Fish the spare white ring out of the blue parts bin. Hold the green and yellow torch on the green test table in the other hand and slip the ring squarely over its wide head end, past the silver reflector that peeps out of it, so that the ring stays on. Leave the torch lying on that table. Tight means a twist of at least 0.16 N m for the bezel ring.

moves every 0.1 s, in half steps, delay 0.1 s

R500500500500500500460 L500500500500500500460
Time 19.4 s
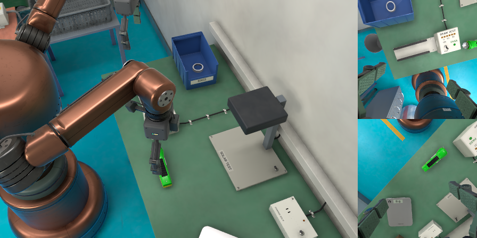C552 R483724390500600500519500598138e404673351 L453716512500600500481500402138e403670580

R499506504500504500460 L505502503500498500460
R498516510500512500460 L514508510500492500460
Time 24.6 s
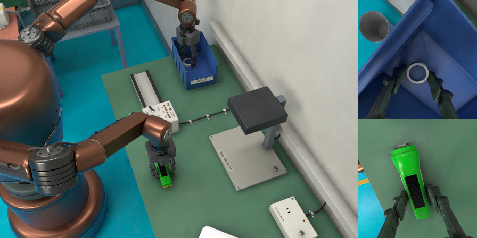C552 R479797414500600500595500530049e419693359 L505796564500600500569500427055e425700579

R500498500500500500460 L500500500500500500490
L498500500500500500490
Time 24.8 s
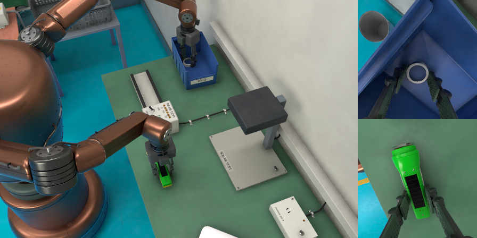C552 R479797414500600500595500530036e419693359 L505796564500600500569500427051e425700579

L498500500500500500490
hold
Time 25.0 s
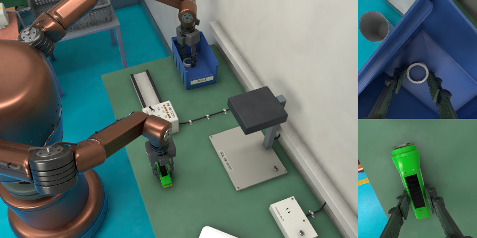C552 R479797414500600500595500530035e419693359 L505796564500600500568500427051e425700579

hold
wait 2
R498496500504500501500 L500486500
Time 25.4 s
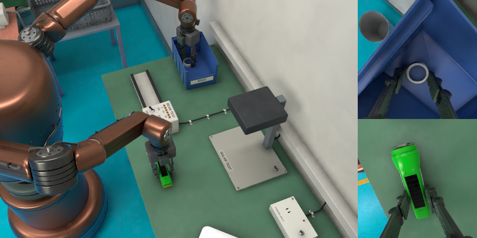C552 R479797414500600500595500530035e419693359 L505796564500600500568500427051e425700579

R498490500510500502500 L500470500
R498482501519500505500e490504475 L500440500
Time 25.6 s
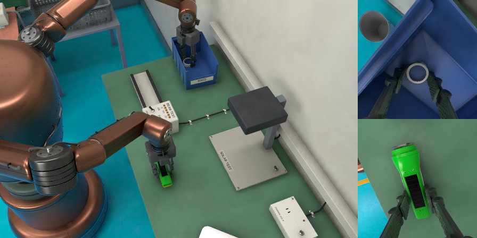C552 R479797415500600501595500530035e419693359 L505796564500600500568500427051e425700579

R498476501529500509500 L500412500
R497470503538502511500 L499386498
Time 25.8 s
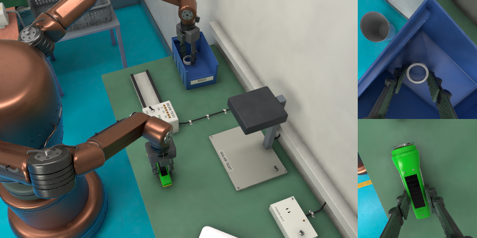C552 R478795415498600506595500530035e418693357 L505791564500600500569500427051e424698580

R497466505544502513500 L499368498e482452496
R496462509547504511500 L499360498
